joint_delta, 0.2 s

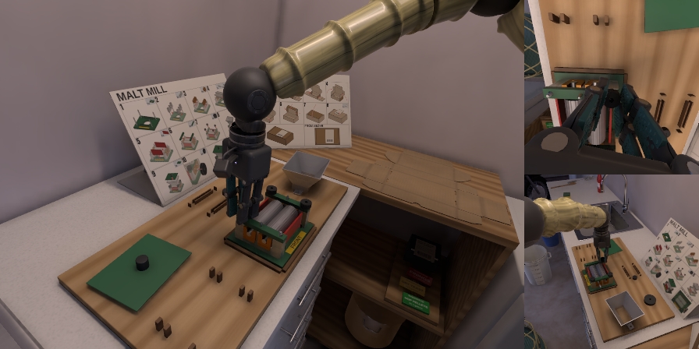R joints 130 23 43 99 -53 -62 157, 755 -79 1017, 0 0 -100, 96 -28 0, 20. Torso joints 610. Base. Camera 519 312 1363, 40 -77 -50, -86 -50 9

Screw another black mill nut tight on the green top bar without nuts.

R470526549499455465242512 B500500500
